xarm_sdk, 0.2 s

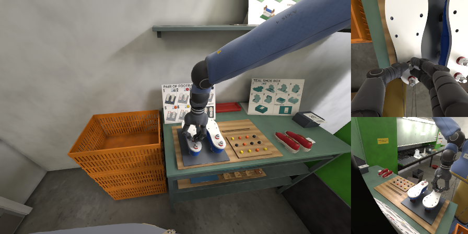R 562 95 147, 0 0 -100, 35 -93 0, 4, tips 0 -15 177, 15 11 178, -15 12 178. Base. Camera 136 30 639, 72 29 -64, 37 -93 0
arm.set_servo_cartesian([562.4, 94.5, 146.7, 180.0, 0.1, 20.8])
arm.set_gripper_position(23)
arm.move_thumb(0.0, -15.2, 176.5)
arm.move_index(15.2, 11.2, 178.2)
arm.move_middle(-15.2, 11.8, 177.7)
base.move(0.0, 0.0, 0.0)

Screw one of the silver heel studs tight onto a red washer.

arm.set_servo_cartesian([563.4, 93.5, 146.7, 180.0, 0.2, -4.2])
arm.set_gripper_position(0)
arm.move_thumb(0.0, -2.6, 170.8)
arm.move_index(15.2, 1.6, 174.5)
arm.move_middle(-15.2, 3.3, 174.2)
